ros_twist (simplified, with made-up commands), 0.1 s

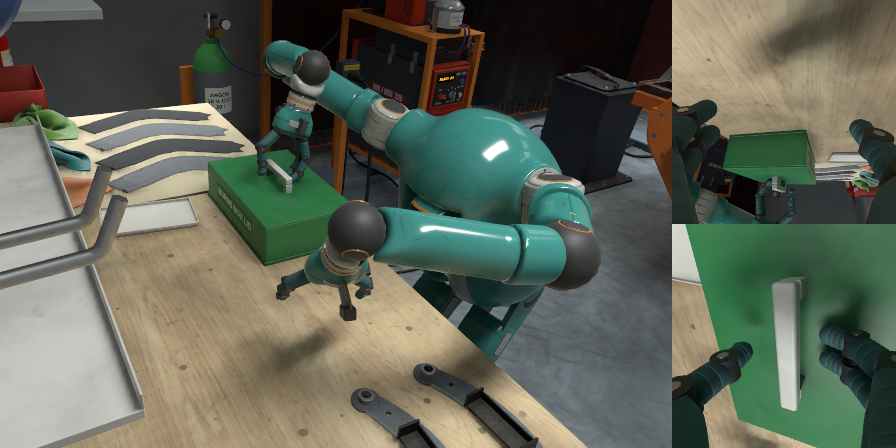R 401 -241 119, 35 -1 -94, -93 11 -35, 55, tips 0 -35 146, 12 37 147, -12 38 147. L 561 143 108, -23 -52 -82, 92 -40 0, 110, tips 0 64 146, 12 -62 147, -12 -63 147. Base. Camera 1016 697 654, -56 -66 -51, -79 61 7

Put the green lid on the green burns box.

right_twist: {linear: {x: -0.003, y: 0.001, z: 0.040}, angular: {x: 0.00, y: 0.00, z: 0.00}}
right_gripper: {position: 0.061}
right_thumb: {thumb_x: 0.000, thumb_y: 0.000, thumb_z: 0.000}
right_index: {index_x: 0.000, index_y: 0.000, index_z: 0.000}
right_middle: {middle_x: 0.000, middle_y: 0.000, middle_z: 0.000}
left_twist: {linear: {x: 0.000, y: 0.000, z: 0.000}, angular: {x: 0.00, y: 0.00, z: 0.00}}
left_gripper: {position: 0.110}
left_thumb: {thumb_x: 0.000, thumb_y: 0.000, thumb_z: 0.000}
left_index: {index_x: 0.000, index_y: 0.000, index_z: 0.000}
left_middle: {middle_x: 0.000, middle_y: 0.000, middle_z: 0.000}
cmd_vel: {linear: {x: 0.000, y: 0.000}, angular: {z: 0.00}}
